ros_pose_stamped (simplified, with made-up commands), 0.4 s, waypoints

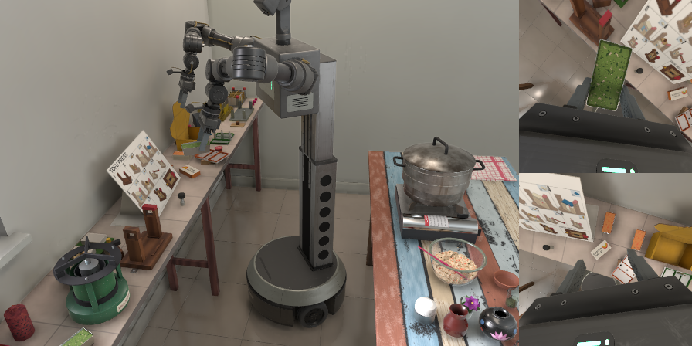R 489 -267 1163, 34 0 -94, 0 -100 0, 76. L 487 272 1163, 37 0 -93, 0 -100 0, 51. Base. Camera 672 1733 1794, -24 -85 -46, -96 29 -4
right_pose: {position: {x: 0.4889, y: -0.2674, z: 1.1633}, orientation: {x: -0.985, y: -0.002, z: -0.173, w: 0.001}}
right_gripper: {position: 0.0760}
left_pose: {position: {x: 0.4866, y: 0.2722, z: 1.1629}, orientation: {x: -0.982, y: -0.001, z: -0.191, w: 0.002}}
left_gripper: {position: 0.0513}
base: {forward: 0.0000, left: 0.0000, turn_left: 0.000}

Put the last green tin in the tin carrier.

right_pose: {position: {x: 0.4880, y: -0.2680, z: 1.1629}, orientation: {x: -0.985, y: -0.002, z: -0.174, w: 0.002}}
left_pose: {position: {x: 0.4857, y: 0.2718, z: 1.1632}, orientation: {x: -0.982, y: -0.001, z: -0.190, w: 0.000}}
left_gripper: {position: 0.0470}
base: {forward: 0.0168, left: 0.0021, turn_left: 0.262}
